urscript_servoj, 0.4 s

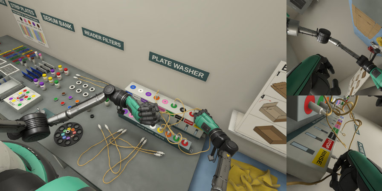R joints 48 47 -50 50 -22 45 -2, 681 -347 150, 97 8 -21, -7 100 6, 0, tips 16 39 106, 19 52 108, 7 46 63, -10 43 56, -22 42 51. L joints 33 3 -36 87 102 -56 -162, 461 -194 280, 54 -84 10, 84 54 0, 6, tips 17 -32 106, 18 -62 108, 6 -44 74, -10 -40 66, -21 -39 59. Torso joints 353. Base. Camera 77 -306 754, 63 32 -70, 51 -86 7
servoj([0.8453, 0.8201, -0.8798, 0.8768, -0.3830, 0.7910, -0.0304]) # right
rq_move(255) # right
set_thumb([0.016, 0.039, 0.106]) # right
set_index([0.019, 0.052, 0.108]) # right
set_middle([0.007, 0.046, 0.063]) # right
set_ring([-0.010, 0.043, 0.056]) # right
set_little([-0.022, 0.042, 0.051]) # right
servoj([0.5703, 0.0482, -0.6330, 1.5269, 1.7879, -0.9783, -2.8198]) # left
rq_move(239) # left
set_thumb([0.017, -0.032, 0.106]) # left
set_index([0.018, -0.062, 0.108]) # left
set_middle([0.006, -0.044, 0.074]) # left
set_ring([-0.010, -0.040, 0.066]) # left
set_little([-0.021, -0.039, 0.059]) # left
set_torso([0.353])
set_base([0.000, 0.000, 0.0000])

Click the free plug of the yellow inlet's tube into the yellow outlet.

servoj([0.8450, 0.8252, -0.8809, 0.8940, -0.3854, 0.7801, -0.0242]) # right
set_thumb([0.021, 0.057, 0.094]) # right
set_index([0.023, 0.035, 0.095]) # right
set_ring([-0.010, 0.043, 0.055]) # right
servoj([0.5695, 0.0490, -0.6326, 1.5278, 1.7884, -0.9785, -2.8204]) # left
set_thumb([0.018, -0.032, 0.106]) # left
set_index([0.018, -0.062, 0.107]) # left
set_ring([-0.010, -0.039, 0.066]) # left
set_base([0.000, 0.000, 0.0006])
